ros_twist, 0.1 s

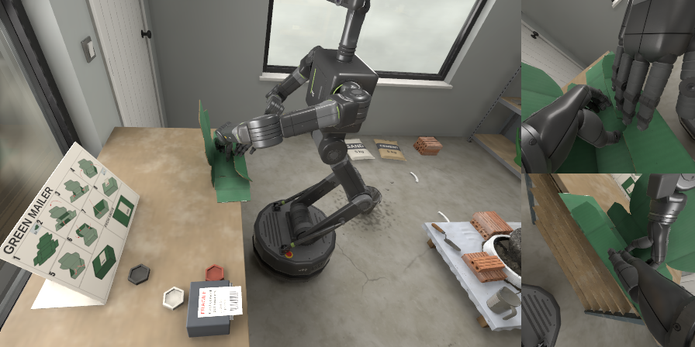R 291 -30 830, -6 -4 -100, 89 46 -7, 30, tips 55 104 75, 27 143 97, 4 154 102, -18 145 97, -40 123 85. L 434 -17 817, 1 -1 -100, -10 100 -1, 52, tips 15 -13 124, 21 -80 126, 4 -81 125, -12 -81 122, -27 -83 109. Base. Camera 448 1030 1624, -13 -74 -66, -99 10 9

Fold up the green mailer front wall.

right_twist: {linear: {x: -0.009, y: -0.004, z: 0.040}, angular: {x: 0.04, y: -0.05, z: 0.07}}
right_gripper: {position: 0.026}
right_thumb: {thumb_x: 0.000, thumb_y: 0.000, thumb_z: 0.000}
right_index: {index_x: 0.000, index_y: 0.000, index_z: 0.000}
right_middle: {middle_x: 0.000, middle_y: 0.000, middle_z: 0.000}
right_ring: {ring_x: 0.000, ring_y: 0.000, ring_z: 0.000}
right_little: {little_x: 0.000, little_y: 0.000, little_z: 0.000}
left_twist: {linear: {x: 0.000, y: 0.000, z: 0.000}, angular: {x: 0.00, y: 0.00, z: 0.00}}
left_gripper: {position: 0.054}
left_thumb: {thumb_x: 0.000, thumb_y: 0.000, thumb_z: 0.000}
left_index: {index_x: 0.000, index_y: 0.000, index_z: 0.000}
left_middle: {middle_x: 0.000, middle_y: 0.000, middle_z: 0.000}
left_ring: {ring_x: 0.000, ring_y: 0.000, ring_z: 0.000}
left_little: {little_x: 0.000, little_y: 0.000, little_z: 0.000}
cmd_vel: {linear: {x: 0.000, y: 0.000}, angular: {z: 0.00}}
